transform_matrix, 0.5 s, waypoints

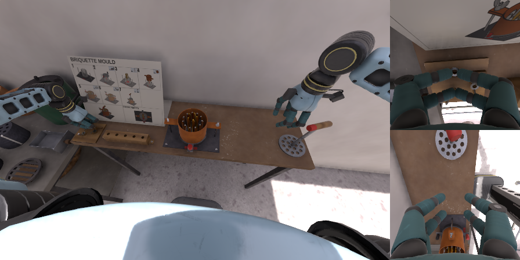R 434 -264 1007, 1 0 -100, -100 0 -1, 33, tips 19 -25 131, 19 25 131, -19 25 131, -19 -25 131. L 428 584 820, 0 0 -100, -8 -100 0, 6, tips 19 10 109, 19 -11 109, -19 -6 108, -19 7 108. Base. Head 7 57. Camera 122 9 1369, 53 6 -84, 12 -99 0
right matrix: 0.001 -1.000 0.007 0.434 -1.000 -0.001 0.003 -0.264 -0.003 -0.007 -1.000 1.007; gripper: 0.033; thumb: 0.019 -0.025 0.131; index: 0.019 0.025 0.131; middle: -0.019 0.025 0.131; ring: -0.019 -0.025 0.131
left matrix: 0.996 -0.085 -0.001 0.428 -0.085 -0.996 0.001 0.584 -0.001 -0.001 -1.000 0.820; gripper: 0.006; thumb: 0.019 0.010 0.109; index: 0.019 -0.011 0.109; middle: -0.019 -0.006 0.108; ring: -0.019 0.007 0.108
base: 0.000 0.000 0.000
head: 0.119 1.002

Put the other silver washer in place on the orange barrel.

right matrix: 0.001 -1.000 0.007 0.435 -1.000 -0.001 0.005 -0.264 -0.005 -0.007 -1.000 1.006; gripper: 0.034; middle: -0.019 0.025 0.132; ring: -0.019 -0.025 0.132
left matrix: 0.994 -0.111 -0.002 0.428 -0.111 -0.994 0.000 0.570 -0.002 0.001 -1.000 0.851; gripper: 0.000; thumb: 0.019 0.007 0.107; index: 0.019 -0.006 0.106; middle: -0.019 -0.005 0.107; ring: -0.019 0.005 0.106
